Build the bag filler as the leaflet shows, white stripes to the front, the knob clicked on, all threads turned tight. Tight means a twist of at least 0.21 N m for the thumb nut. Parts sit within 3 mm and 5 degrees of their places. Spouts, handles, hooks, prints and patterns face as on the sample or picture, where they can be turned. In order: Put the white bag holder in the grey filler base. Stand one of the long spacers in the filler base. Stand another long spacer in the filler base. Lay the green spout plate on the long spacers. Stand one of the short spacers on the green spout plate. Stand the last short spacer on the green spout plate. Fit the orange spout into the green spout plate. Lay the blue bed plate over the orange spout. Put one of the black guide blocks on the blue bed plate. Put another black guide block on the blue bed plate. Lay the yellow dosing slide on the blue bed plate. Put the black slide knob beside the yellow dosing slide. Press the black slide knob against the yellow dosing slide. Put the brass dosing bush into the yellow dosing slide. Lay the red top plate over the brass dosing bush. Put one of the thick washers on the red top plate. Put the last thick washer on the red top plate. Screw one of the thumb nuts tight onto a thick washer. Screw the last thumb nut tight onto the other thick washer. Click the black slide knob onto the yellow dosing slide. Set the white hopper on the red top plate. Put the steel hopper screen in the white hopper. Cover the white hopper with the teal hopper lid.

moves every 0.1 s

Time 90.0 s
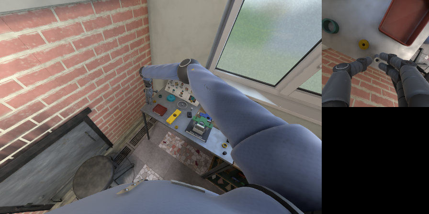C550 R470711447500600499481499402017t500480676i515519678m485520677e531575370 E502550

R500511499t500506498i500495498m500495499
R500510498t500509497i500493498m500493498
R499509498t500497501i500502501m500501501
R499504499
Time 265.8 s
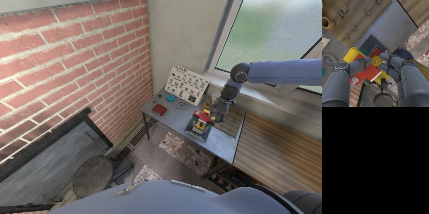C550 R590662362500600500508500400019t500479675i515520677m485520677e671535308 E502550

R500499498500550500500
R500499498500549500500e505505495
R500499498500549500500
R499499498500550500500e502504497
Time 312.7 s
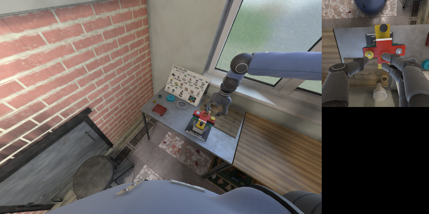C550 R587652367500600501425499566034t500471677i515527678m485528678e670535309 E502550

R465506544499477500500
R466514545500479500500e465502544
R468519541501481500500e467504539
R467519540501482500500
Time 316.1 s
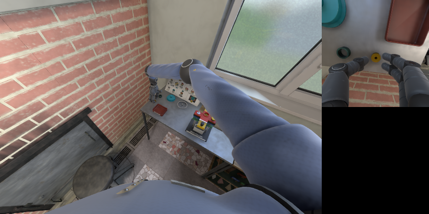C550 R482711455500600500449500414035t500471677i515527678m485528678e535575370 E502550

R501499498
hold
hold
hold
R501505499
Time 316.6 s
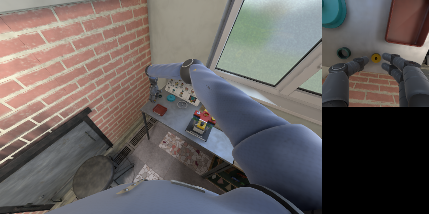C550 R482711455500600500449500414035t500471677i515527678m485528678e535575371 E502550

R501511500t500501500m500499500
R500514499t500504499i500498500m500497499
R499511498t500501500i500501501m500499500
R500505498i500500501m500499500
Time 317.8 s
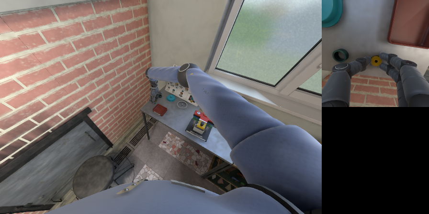C550 R483716455500600500449500414021t500477677i515520678m485522678e532580369 E502550

Rt500509497i500496498m500494498
Rt500514495i500492497m500490497
Rt500514495i500491497m500490497
Rm500490497
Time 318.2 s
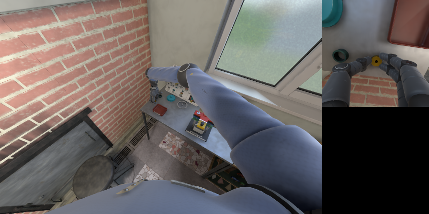C550 R483716455500600500449500414019t500479676i515519677m485521678e532580369 E502550

hold
Rm500490497
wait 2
R500494498499499500500
R500486497499497500500
R503475495500489500500
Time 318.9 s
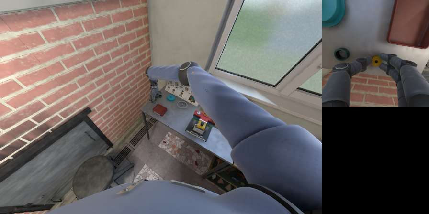C550 R483714455500600499450499413018t500479676i515519677m485521678e533578370 E502550

R509467490500480500500
R518462483500472500500
R526461476500467500500
R532464470499465500500e552460504
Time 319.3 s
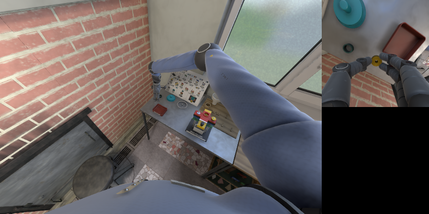C550 R491698447500600501492501400018t500479676i515519677m485521678e550559374 E502550

R535467467499465500500e553463501
R536472466499466500500
R536474466499467500500e548469494
R538475465499467499500e549476492
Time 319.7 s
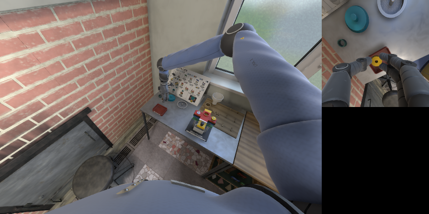C550 R504687435500600501535501406018t500479676i515519677m485521678e573541372 E502550

R538475465499467499500
R538474466499468499500
R538477463498468499500e543477486
R537475465499468500500e548482483
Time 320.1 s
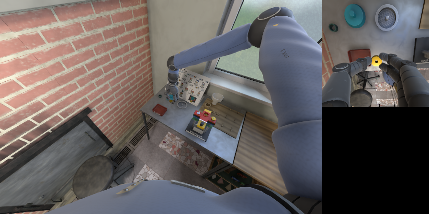C550 R522677418501600501578500437018t500479676i515519677m485521678e593530367 E502550

R538475465499467500500e546481481
R538475465499468499500e548487479
R538475465499467499500e547487477
R537476465499468499500e545491476
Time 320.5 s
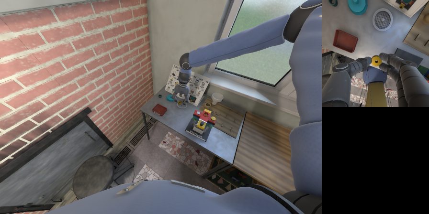C550 R538667404500600502598500480018t500479676i515519677m485521678e613522358 E502550

R537475465499468499500e546492473
R537476466499468499500e542489472
R538476465499467499500e543491469
R537476465499468499500e546498466
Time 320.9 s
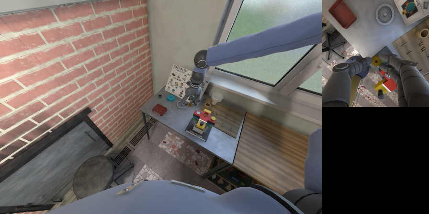C550 R554657389500600502596499527018t500479676i515519677m485521678e633517345 E502550

R538478466499467499500
R535481469499469499500
R528486473499472498500
R518494481499479498500
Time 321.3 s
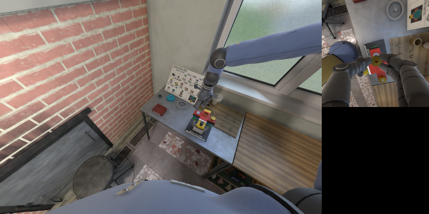C550 R567650377501600502576498565018t500479676i515519677m485521678e648514331 E502550

R510499490499486499500
R504502495499493500500
R501500498
hold
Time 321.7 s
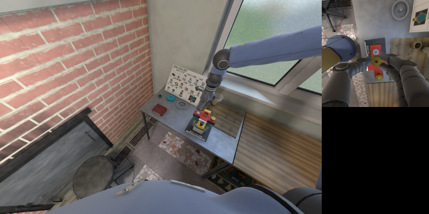C550 R569651376500600501569499572018t500479676i515519677m485521678e651514328 E502550

R499498499500500499500
hold
hold
hold
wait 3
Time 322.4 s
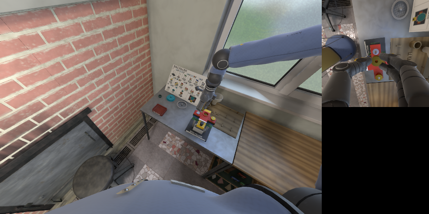C550 R569651376501600501569499572018t500479676i515519677m485521678e651514328 E502550

hold
R497498499
hold
hold
hold
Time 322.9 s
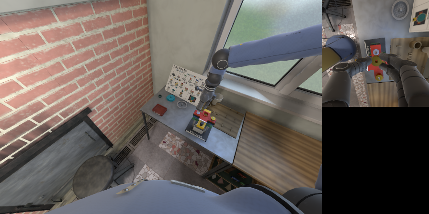C550 R569651376501600501569499572018t500479676i515519677m485521678e650514328 E502550

R497503501
R495507502
R494510503500500499500
R494510503
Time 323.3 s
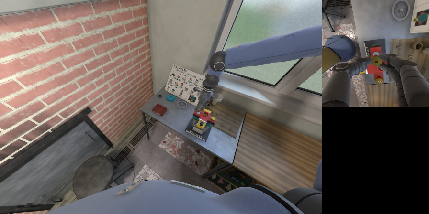C550 R567655377502600501569498572018t500479676i515519677m485521678e648515331 E502550

R495509501
R498507499e496504504
R499505499500500500500e497503503
R499503499
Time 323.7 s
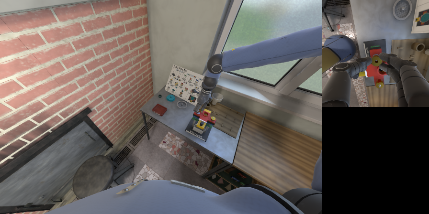C550 R567658377502600500569498572018t500479676i515519677m485521678e646516333 E502550

R499503499
R499503499
hold
hold
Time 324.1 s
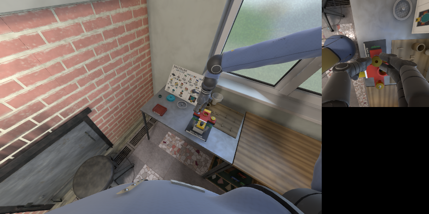C550 R567659378502600501569498572018t500480676i515519677m485521677e646517334 E502550

hold
R500499499
R500497498
R500495498
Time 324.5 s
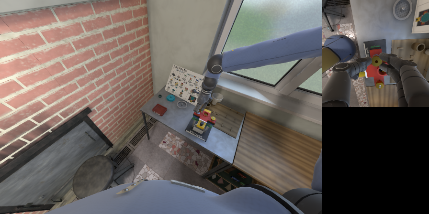C550 R567658377502600500569498572018t500480676i515519677m485521678e647517333 E502550

R499494499
hold
R498497499
hold
R499498499
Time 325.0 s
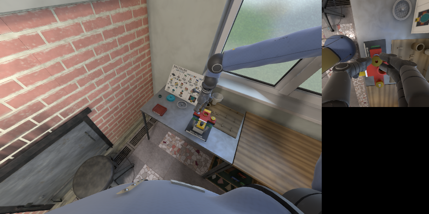C550 R567657377502600500569498572018t500480676i515519677m485521678e647516333 E502550

hold
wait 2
R499499499501500501500e507508496
R500501498502500501500e512514493
R500502498502500501500e513517493
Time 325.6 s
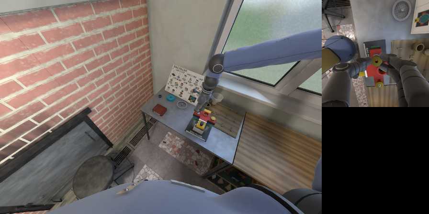C550 R567658377501600502569498572018t500480676i515519677m485521678e649519332 E502550

R499503498e509516496
R499503499t500511496i500491497m500489496
R499503499
hold
